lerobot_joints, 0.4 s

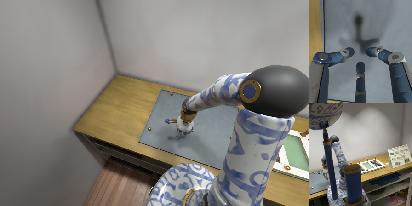R joints -6 26 20 128 -18 28 55, 386 142 86, 0 1 -100, 97 -26 0, 28, tips 0 -22 146, 19 11 146, -19 11 146. Torso joints 577. Base. Camera 12 176 776, 60 21 -78, 33 -94 0
{"j1.pos": -5.7, "j2.pos": 25.9, "j3.pos": 20.0, "j4.pos": 128.2, "j5.pos": -17.8, "j6.pos": 28.1, "j7.pos": 54.6, "grip.pos": 20, "thumb_x.pos": 0.0, "thumb_y.pos": -22.3, "thumb_z.pos": 146.2, "index_x.pos": 18.8, "index_y.pos": 11.0, "index_z.pos": 146.4, "middle_x.pos": -18.8, "middle_y.pos": 11.1, "middle_z.pos": 146.4, "t1.pos": 577.0, "forward.pos": 0.0, "left.pos": 0.0, "turn_left.pos": 0.0}

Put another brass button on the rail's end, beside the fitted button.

{"j1.pos": -21.1, "j2.pos": 32.1, "j3.pos": 19.2, "j4.pos": 117.8, "j5.pos": -18.2, "j6.pos": 32.2, "j7.pos": 67.9, "grip.pos": 20, "thumb_x.pos": 0.0, "thumb_y.pos": -22.4, "thumb_z.pos": 146.2, "index_x.pos": 18.9, "index_y.pos": 11.2, "index_z.pos": 146.4, "middle_x.pos": -18.8, "middle_y.pos": 11.2, "middle_z.pos": 146.3, "t1.pos": 577.1, "forward.pos": 0.0, "left.pos": 0.1, "turn_left.pos": 0.0}
